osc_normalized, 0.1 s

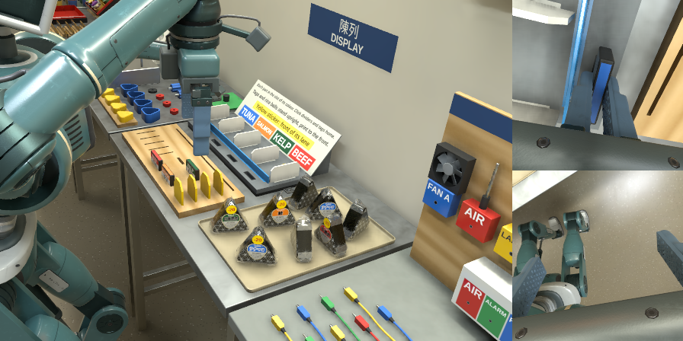R 324 -330 413, 0 0 -100, 0 -100 0, 110. L 465 466 45, 0 0 -100, -96 -27 0, 11. Base. Camera 229 -979 725, 24 83 -50, 97 -25 7

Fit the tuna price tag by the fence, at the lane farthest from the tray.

[0.000, 0.000, 0.000, 0.000, 0.000, 0.000, -1.00, 0.002, 0.001, 0.000, 0.000, 0.000, 0.000, 0.53, 0.000, 0.000, 0.000]
